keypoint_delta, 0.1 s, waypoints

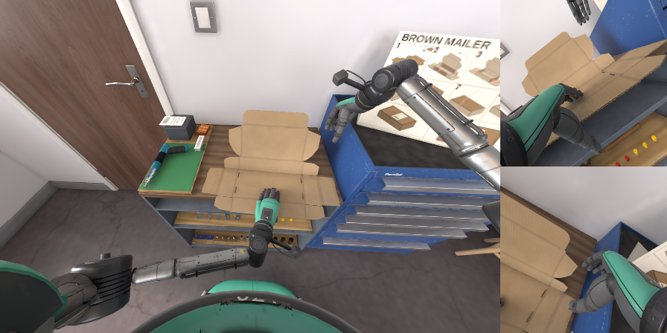R 276 354 456, -17 97 -17, 13 19 97, 74, tips 15 2 125, 21 92 125, 4 91 125, -12 92 122, -28 93 108. L 89 589 298, 19 83 52, -20 55 -81, 96, tips 15 12 123, 21 -105 124, 4 -108 125, -13 -107 122, -28 -104 102. Base. Head 3 45. Camera 1349, 0 76 65, 100 0 0

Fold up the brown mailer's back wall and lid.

R479539537502505510502499502t500499500i501499500m500500500r500500500l500501500 L499512505499497489497518483t500500501i500501500m500531501r500500500 B500500500 E498500
